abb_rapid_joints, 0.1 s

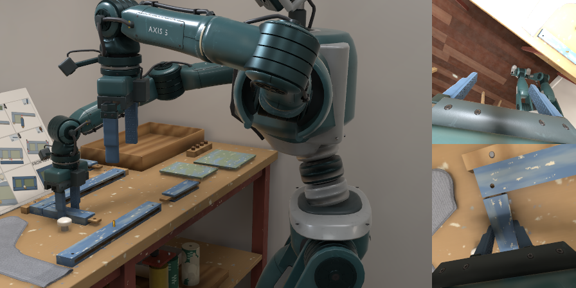R joints 80 2 -104 49 -88 73 -113, 562 -22 15, 0 0 -100, -33 -94 0, 39. L joints 12 109 6 122 116 -95 32, 310 379 303, 0 0 -100, 0 -100 0, 110. Torso joints 416. Base. Camera 32 1378 583, 12 -96 -26, -99 -12 1
T_ROB_R: MoveAbsJ [80.1,2.0,-104.4,49.0,-88.1,72.6,-112.6], vmax, fine, tool0;
T_ROB_R: g_MoveTo 39.2;
T_ROB_L: MoveAbsJ [11.9,108.8,6.2,121.8,115.5,-95.4,32.0], vmax, fine, tool0;
T_ROB_L: g_MoveTo 110.0;
Set_torso [415.7];
Set_base [0.0,0.0,0.0];

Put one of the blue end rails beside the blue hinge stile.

T_ROB_R: MoveAbsJ [80.0,1.7,-104.3,47.7,-88.0,72.6,-113.5], vmax, fine, tool0;
T_ROB_R: g_MoveTo 29.3;
T_ROB_L: MoveAbsJ [11.7,108.9,6.3,121.7,115.5,-95.3,32.0], vmax, fine, tool0;
Set_base [-0.1,-0.1,0.0];
